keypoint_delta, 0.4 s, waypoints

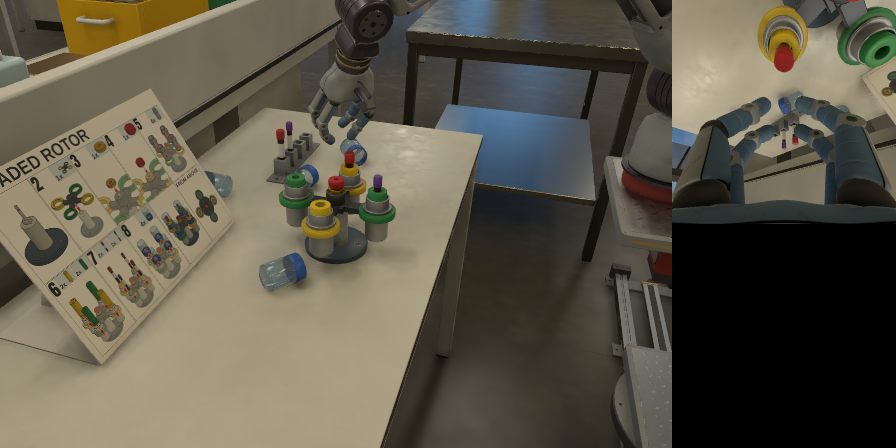R 2 413 1023, -17 93 33, -89 0 -46, 26, tips 19 -21 146, 18 20 146, -18 20 146, -18 -20 146. Base. Camera 601, 0 52 85, 100 0 0

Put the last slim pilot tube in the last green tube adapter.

R436515629505500503497501499t500500500i500502501m500502500r500498501 B500500500
